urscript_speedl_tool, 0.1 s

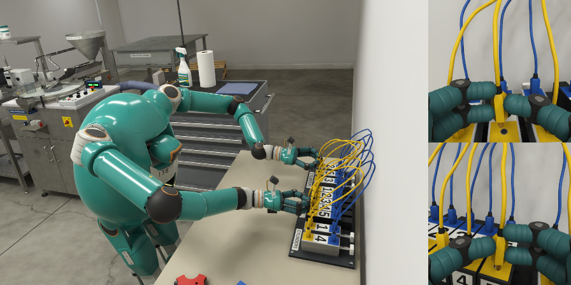R 244 645 871, 99 7 -10, -9 -13 -99, 5, tips 0 -12 129, 12 11 131, -12 11 131. L 345 639 1114, 93 9 -35, -36 12 -93, 6, tips 0 12 129, 12 -11 131, -12 -11 131. Base. Camera 737, -4 43 90, 100 10 0

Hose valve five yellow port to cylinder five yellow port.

speedl(in_tool([-0.016, -0.003, 0.030, 0.00, 0.00, 0.00]), a=5) # right
rq_move(255) # right
set_thumb([0.000, 0.000, 0.000]) # right
set_index([0.000, 0.000, 0.000]) # right
set_middle([0.000, 0.000, 0.000]) # right
speedl(in_tool([-0.037, 0.006, 0.012, 0.00, 0.00, 0.00]), a=5) # left
rq_move(255) # left
set_thumb([0.000, 0.000, 0.000]) # left
set_index([0.000, 0.000, 0.000]) # left
set_middle([0.000, 0.000, 0.000]) # left
set_base([0.000, 0.000, 0.00])
